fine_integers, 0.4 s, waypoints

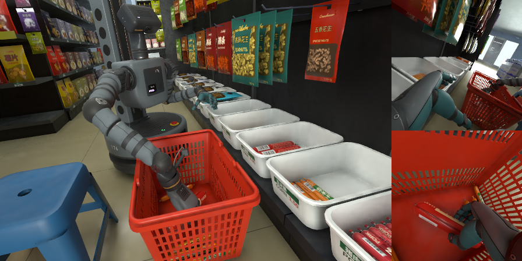R 460 -311 67, -37 19 -91, 93 0 -37, 36, tips 17 22 124, 21 74 125, 4 74 125, -12 73 121, -27 71 109. L 285 141 298, 13 -90 -42, -96 -2 -26, 96, tips 15 12 123, 21 -106 124, 4 -106 125, -13 -107 122, -28 -104 102. Camera 819 -739 591, -51 77 -38, 85 52 -9
45952,-31104,6703,-19703,-18957,1892,3649,1656,2250,12399,2138,7415,12545,425,7382,12515,-1226,7283,12124,-2746,7088,10894,28455,14083,29793,14680,-17088,12119,9600,1505,1199,12309,2110,-10564,12424,397,-10618,12530,-1254,-10691,12154,-2814,-10436,10222

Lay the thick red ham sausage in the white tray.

46370,-31665,10958,-19414,-19833,1298,2149,1924,6109,10820,2053,5054,11911,471,6131,12126,-1224,6789,12027,-2748,6889,10894,28442,14093,29791,14679,-17087,12127,9600,1503,1195,12310,2112,-10562,12425,397,-10616,12531,-1257,-10691,12154,-2816,-10435,10223
